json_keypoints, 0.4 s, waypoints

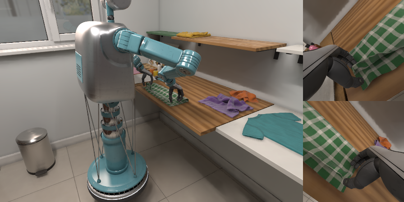R 385 -192 813, -6 0 -100, 100 4 -6, 43, tips 15 18 124, 21 75 125, 4 76 126. L 384 190 813, -6 0 -100, -100 0 6, 42, tips 15 -18 124, 21 -75 125, 4 -75 125. Base. Camera -309 -1120 1328, 44 80 -41, 87 -49 -2
{"right": {"points": [392.4, -192.4, 932.4, 354.0, -193.5, 814.4, 416.6, -191.1, 810.8], "thumb": [15.3, 17.8, 124.4], "index": [21.4, 75.4, 125.3], "middle": [4.4, 75.9, 125.6]}, "left": {"points": [391.0, 190.1, 932.6, 352.6, 189.9, 814.7, 414.7, 190.0, 810.9], "thumb": [15.2, -18.1, 124.2], "index": [21.1, -75.2, 125.2], "middle": [4.2, -75.3, 125.3]}, "base": [0.0, 0.0, 0.000]}

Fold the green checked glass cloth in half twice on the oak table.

{"right": {"points": [359.5, -193.1, 945.6, 308.5, -194.7, 832.5, 370.6, -192.3, 822.0], "thumb": [15.2, 18.0, 124.4], "index": [21.6, 75.8, 125.5], "middle": [4.4, 75.8, 125.6]}, "left": {"points": [357.8, 191.9, 946.5, 307.2, 191.6, 833.3, 368.4, 191.7, 823.0], "thumb": [15.0, -17.9, 124.4], "index": [21.1, -75.0, 125.1], "middle": [4.2, -75.1, 124.6]}}
